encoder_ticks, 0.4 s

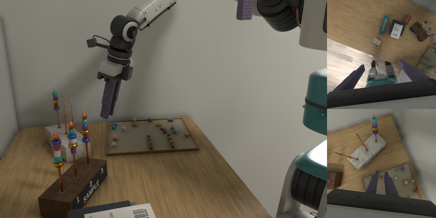R joints 29 113 -61 105 -92 50 -117, 295 -638 97, 13 -23 -96, -86 -51 0, 21. L joints 130 2 -92 77 -50 98 -103, 369 -51 403, 0 0 -100, 0 -100 0, 128. Torso joints 382. Base. Camera 770 158 416, -63 -71 -32, -75 66 0
2381,3333,1359,3245,999,2616,719,21,3531,2072,999,2922,1475,3165,874,128,382,0,0,2048

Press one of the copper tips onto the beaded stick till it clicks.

2359,3313,1283,3259,952,2507,686,21,3532,2073,999,2923,1475,3164,875,128,382,0,0,2048
